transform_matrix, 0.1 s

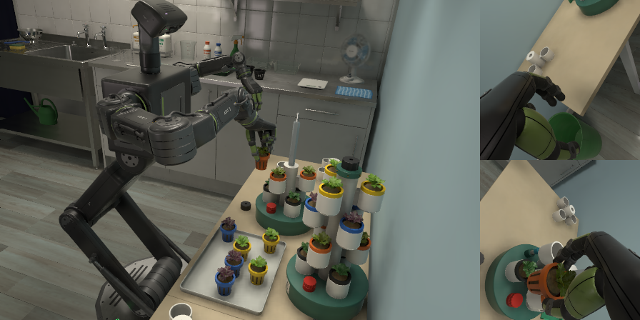R 411 -4 249, 30 -6 -95, 22 98 1, 46, tips 15 14 124, 24 75 126, 7 75 125, -10 43 56, -22 42 51. L 204 538 212, 0 0 -100, -86 50 0, 62, tips 15 -9 125, 24 -85 125, 6 -85 125, -10 -40 66, -21 -39 59. Base. Camera 649 -1027 734, -26 86 -44, 95 32 6
right matrix: -0.929 0.220 0.297 0.411 0.213 0.975 -0.056 -0.004 -0.302 0.012 -0.953 0.249; gripper: 0.046; thumb: 0.015 0.014 0.124; index: 0.024 0.075 0.126; middle: 0.007 0.075 0.125; ring: -0.010 0.043 0.056; little: -0.022 0.042 0.051
left matrix: -0.505 -0.863 0.003 0.204 -0.863 0.505 0.001 0.538 -0.002 -0.002 -1.000 0.212; gripper: 0.062; thumb: 0.015 -0.009 0.125; index: 0.024 -0.085 0.125; middle: 0.006 -0.085 0.125; ring: -0.010 -0.040 0.066; little: -0.021 -0.039 0.059
base: 0.000 0.000 0.000

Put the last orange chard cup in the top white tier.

right matrix: -0.889 0.358 0.286 0.438 0.347 0.933 -0.090 0.039 -0.300 0.019 -0.954 0.260; gripper: 0.032; thumb: 0.015 0.027 0.123; index: 0.023 0.068 0.124; middle: 0.007 0.069 0.124; ring: -0.010 0.044 0.056; little: -0.021 0.041 0.051
left matrix: -0.505 -0.863 0.005 0.204 -0.863 0.505 0.001 0.538 -0.003 -0.004 -1.000 0.212; thumb: 0.015 -0.008 0.125; index: 0.024 -0.086 0.125
